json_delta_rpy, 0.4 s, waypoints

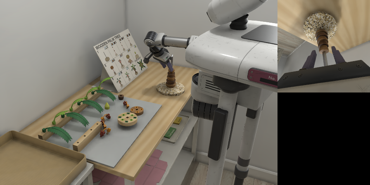R 689 -388 149, -13 -52 -84, 97 -25 1, 51. Base. Camera -159 865 774, 57 -68 -46, -76 -64 -1

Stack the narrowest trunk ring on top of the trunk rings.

{"arm": {"position": {"x": 41.7, "y": 81.6, "z": -13.0}, "rotation": {"roll": -0.1, "pitch": 0.0, "yaw": 25.8}, "grip": 0.44}}
